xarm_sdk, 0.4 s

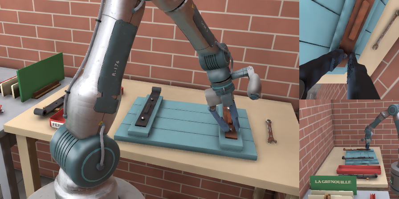R 412 -341 65, 6 -38 -92, 17 -91 38, 16. Base. Camera -460 -280 518, 88 23 -41, 27 -96 4
arm.set_servo_cartesian([412.1, -341.1, 65.2, 157.5, 0.5, 10.5])
arm.set_gripper_position(151)
base.move(0.0, 0.0, 0.0)

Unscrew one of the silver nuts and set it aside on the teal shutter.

arm.set_servo_cartesian([411.5, -339.4, 55.5, 157.4, -0.1, 9.5])
arm.set_gripper_position(104)
base.move(0.0, -0.1, 0.0)
